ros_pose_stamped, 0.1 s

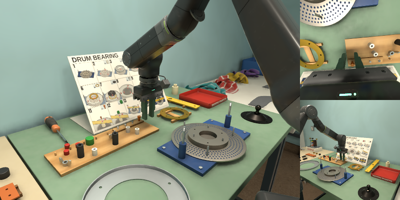R 519 -370 905, 0 0 -100, 50 87 0, 26. Base. Camera 320 348 1239, 24 -91 -34, -96 -27 2
pose: {position: {x: 0.5194, y: -0.3701, z: 0.9053}, orientation: {x: -0.257, y: -0.966, z: 0.002, w: 0.002}}
gripper: {position: 0.0257}
base: {forward: 0.0000, left: 0.0000, turn_left: 0.000}

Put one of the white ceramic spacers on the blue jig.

pose: {position: {x: 0.5248, y: -0.3622, z: 0.9181}, orientation: {x: -0.257, y: -0.966, z: 0.001, w: 0.001}}
base: {forward: 0.0001, left: -0.0001, turn_left: 0.000}
